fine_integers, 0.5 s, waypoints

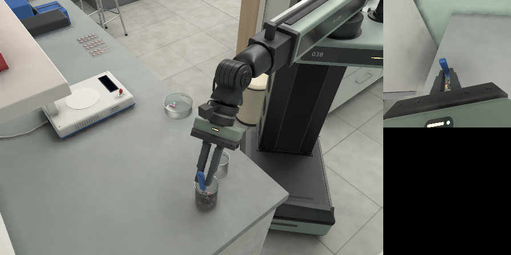R 659 -387 134, 57 -19 -80, -31 -95 0, 15. Camera 1092 -348 767, -68 -11 -72, -14 99 -1
65869,-38687,13410,28541,-4617,9509,1462

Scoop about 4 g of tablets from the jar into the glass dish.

65877,-38600,12909,28631,-4745,9098,0
